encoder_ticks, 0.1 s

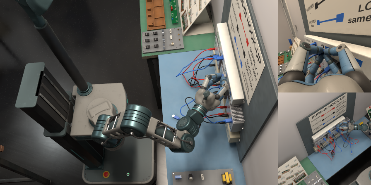R joints 63 -48 32 109 -78 -18 89, 635 47 317, 58 81 4, 55 -36 -76, 7, tips 0 -18 153, 10 0 151, 0 8 150, -15 0 153. Torso joints 527. Base. Camera 469 -580 1377, -15 48 -87, 99 3 -16
2765,1501,2415,3287,1156,1849,3066,7,0,-18,153,10,0,151,0,8,150,-15,0,153,527,0,0,2048

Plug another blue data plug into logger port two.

2769,1478,2368,3355,1204,1790,3061,0,0,3,141,-14,0,132,0,-16,131,16,0,131,527,0,0,2048
